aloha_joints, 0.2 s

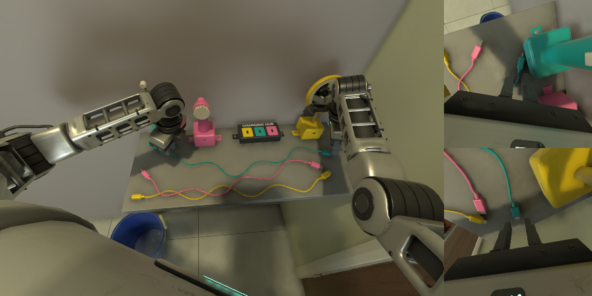R joints 52 -9 -6 43 -16 -97 96, 580 -178 40, 1 -27 -96, 100 6 0, 28. L joints 29 49 -43 108 44 -103 126, 392 308 40, 2 23 -97, 100 -6 0, 17. Torso joints 487. Base. Camera 110 26 513, 57 21 -79, 35 -94 0
[0.509, 0.859, -0.754, 1.892, 0.768, -1.802, 2.205, 0.16, 0.907, -0.152, -0.112, 0.742, -0.282, -1.694, 1.672, 0.26, 0.487, 0.000, 0.000, 0.000]

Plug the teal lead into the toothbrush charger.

[0.485, 0.846, -0.760, 1.846, 0.743, -1.752, 2.204, 0.16, 0.899, -0.152, -0.105, 0.696, -0.286, -1.639, 1.708, 0.26, 0.487, 0.000, 0.000, 0.000]
